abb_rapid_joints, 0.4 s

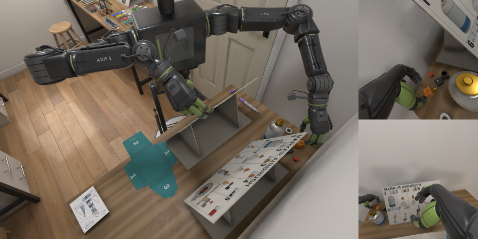R joints 119 43 -96 121 75 -54 107, 461 -14 382, 5 63 -77, 100 -8 0, 40, tips 15 19 124, 24 74 125, 6 74 125, -10 40 66, -21 39 60. L joints 95 66 -116 84 89 -32 8, 552 407 93, -1 0 -100, -98 21 1, 41, tips 15 -19 124, 24 -74 125, 6 -75 125, -10 -40 66, -21 -39 59. Torso joints 434. Base. Camera 814 -165 825, -59 11 -80, 30 95 -9
T_ROB_R: MoveAbsJ [118.7,43.3,-96.2,120.5,75.3,-54.2,107.3], vmax, fine, tool0;
T_ROB_R: g_MoveTo 39.9;
T_ROB_R: Set_thumb [15.1,19.4,124.3];
T_ROB_R: Set_index [23.6,74.2,125.3];
T_ROB_R: Set_middle [6.2,74.5,125.4];
T_ROB_R: Set_ring [-9.8,40.3,66.2];
T_ROB_R: Set_little [-21.4,38.9,59.5];
T_ROB_L: MoveAbsJ [94.6,66.1,-115.8,84.2,88.9,-32.3,8.4], vmax, fine, tool0;
T_ROB_L: g_MoveTo 41.1;
T_ROB_L: Set_thumb [14.9,-18.6,124.2];
T_ROB_L: Set_index [23.7,-74.3,125.2];
T_ROB_L: Set_middle [6.5,-75.0,125.2];
T_ROB_L: Set_ring [-9.8,-40.0,66.2];
T_ROB_L: Set_little [-21.0,-39.2,59.4];
Set_torso [434.3];
Set_base [0.0,0.0,0.0];

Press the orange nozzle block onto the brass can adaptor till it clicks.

T_ROB_R: g_MoveTo 39.8;
T_ROB_R: Set_thumb [15.4,19.7,124.5];
T_ROB_R: Set_index [23.5,74.5,125.2];
T_ROB_R: Set_middle [6.1,74.6,125.4];
T_ROB_R: Set_little [-21.3,39.5,58.9];
T_ROB_L: MoveAbsJ [90.6,64.8,-115.4,81.7,90.0,-28.3,6.5], vmax, fine, tool0;
T_ROB_L: Set_thumb [15.1,-19.1,123.9];
T_ROB_L: Set_index [23.6,-74.4,125.1];
T_ROB_L: Set_middle [6.3,-75.0,124.9];
T_ROB_L: Set_ring [-9.8,-40.1,66.5];
T_ROB_L: Set_little [-20.8,-39.2,59.4];
